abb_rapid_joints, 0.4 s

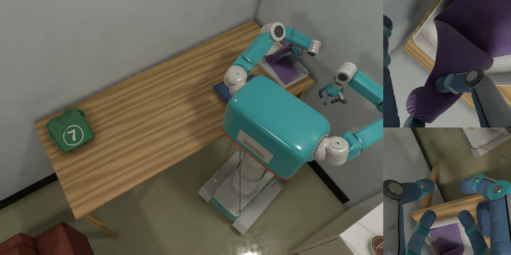R joints 90 43 -57 119 103 -102 -6, 342 -101 1054, 0 0 -100, -19 98 0, 42, tips 0 -28 124, 28 0 123, 0 28 123, -28 0 123. L joints 102 29 -117 67 -95 80 -47, 605 263 919, 24 60 -77, -18 -75 -64, 0, tips 0 -7 112, 75 0 122, 0 -19 124, -91 0 113. Torso joints 428. Base. Camera -748 -201 2351, 34 33 -88, 69 -72 0
T_ROB_R: MoveAbsJ [89.6,43.3,-56.8,118.6,102.9,-101.8,-5.5], vmax, fine, tool0;
T_ROB_R: g_MoveTo 42.4;
T_ROB_R: Set_thumb [0.0,-27.6,123.6];
T_ROB_R: Set_index [28.0,0.0,123.1];
T_ROB_R: Set_middle [0.0,28.2,123.4];
T_ROB_R: Set_ring [-27.9,0.0,123.2];
T_ROB_L: MoveAbsJ [101.9,29.2,-117.0,67.5,-94.6,79.6,-46.6], vmax, fine, tool0;
T_ROB_L: g_MoveTo 0.0;
T_ROB_L: Set_thumb [0.0,-7.4,111.7];
T_ROB_L: Set_index [74.9,0.0,122.3];
T_ROB_L: Set_middle [0.0,-19.3,123.6];
T_ROB_L: Set_ring [-90.8,0.0,112.5];
Set_torso [427.9];
Set_base [0.0,0.0,0.0];

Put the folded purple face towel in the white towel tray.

T_ROB_R: Set_index [28.0,0.0,123.5];
T_ROB_R: Set_middle [0.0,27.5,123.4];
T_ROB_R: Set_ring [-27.9,0.0,123.3];
T_ROB_L: MoveAbsJ [101.5,27.7,-116.8,66.8,-94.5,79.9,-45.8], vmax, fine, tool0;
T_ROB_L: g_MoveTo 0.4;
T_ROB_L: Set_thumb [0.0,-13.3,106.7];
T_ROB_L: Set_index [74.8,0.0,122.3];
T_ROB_L: Set_middle [0.0,-1.3,114.7];
T_ROB_L: Set_ring [-90.3,0.0,113.0];
